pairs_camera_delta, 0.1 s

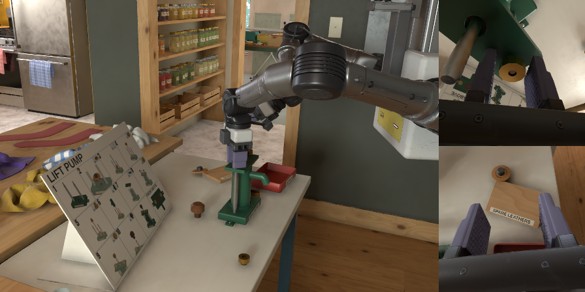R 106 -97 1489, -75 46 48, 37 -30 88, 57. L 49 42 1199, -3 94 34, 32 33 -89, 35. Base. Camera 617, 3 -94 -33

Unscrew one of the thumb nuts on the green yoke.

R: position x=+0 y=+0 z=+0 | L: rotation rx=-0.8 ry=+28.7 rz=+10.2 | base forward=+0 left=+0 turn_left=+0.0
